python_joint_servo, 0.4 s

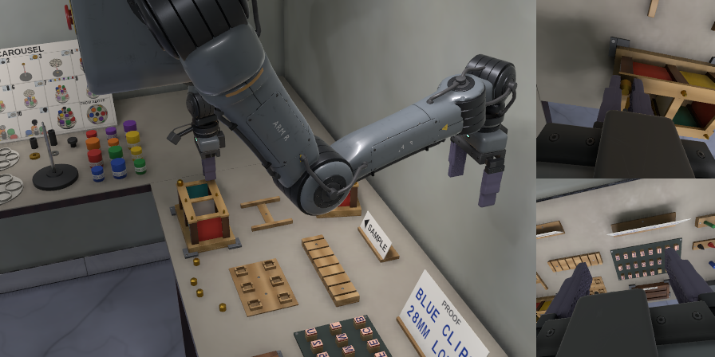R joints 24 -9 -10 79 -14 -105 26, 546 -97 368, 0 0 -100, 0 -100 0, 94. L joints -18 60 -34 79 -32 -18 73, 172 509 109, 0 0 -100, 0 -100 0, 15. Torso joints 751. Base. Camera -82 -958 1035, 23 81 -54, 96 -29 -3
right.servo_j([0.416, -0.149, -0.176, 1.387, -0.249, -1.831, 0.462])
right.gripper.move(0.094)
left.servo_j([-0.319, 1.055, -0.596, 1.371, -0.566, -0.322, 1.276])
left.gripper.move(0.015)
torso.move(0.751)
base.move(0.000, 0.000, 0.000)

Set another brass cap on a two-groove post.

left.servo_j([-0.311, 1.043, -0.601, 1.354, -0.563, -0.320, 1.265])
left.gripper.move(0.030)
